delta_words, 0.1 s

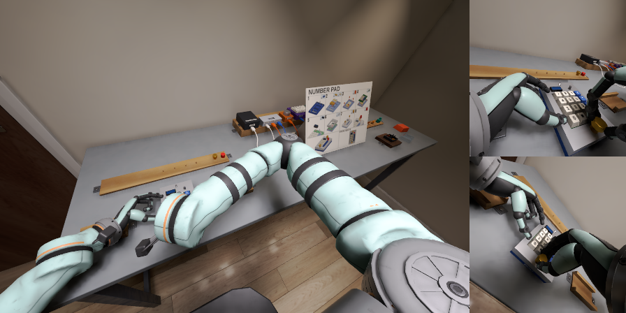R -114 438 193, 0 100 0, -41 0 91, 13, tips 12 27 104, 19 53 105, 5 52 104. L -189 455 227, 80 50 34, 39 0 -92, 37, tips 16 -5 105, 16 -73 106, 6 -37 61. Base. Camera 490, 6 70 71, 100 -8 0

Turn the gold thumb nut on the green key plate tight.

R away 1 ccw 3 close 13t500505499i500497499m500498500 L down 4 tipnear 1 close 1t496500500i497501500m500500500 B500500500
